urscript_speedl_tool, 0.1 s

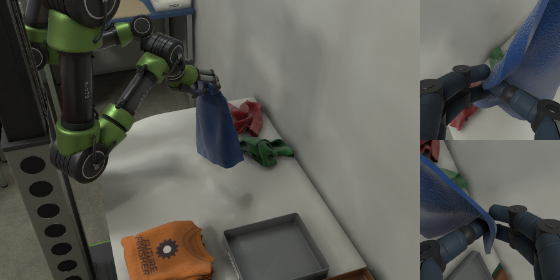R 14 763 1122, 76 55 36, 61 -78 -11, 0, tips 0 -8 142, 12 7 144, -12 8 144. L -44 826 1262, 86 51 -5, -34 50 -80, 0, tips 0 6 142, 12 -8 145, -12 -8 144. Base. Camera 1152, 0 65 76, 100 0 0

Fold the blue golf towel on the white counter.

speedl(in_tool([0.045, 0.030, 0.001, -0.18, -0.09, -0.11]), a=5) # right
rq_move(255) # right
set_thumb([0.000, 0.000, 0.000]) # right
set_index([0.000, 0.000, 0.000]) # right
set_middle([0.000, 0.000, 0.000]) # right
speedl(in_tool([-0.028, 0.046, 0.040, 0.06, 0.35, -0.56]), a=5) # left
rq_move(255) # left
set_thumb([0.000, 0.000, 0.000]) # left
set_index([0.000, 0.000, 0.000]) # left
set_middle([0.000, 0.000, 0.000]) # left
set_base([0.000, 0.000, 0.00])
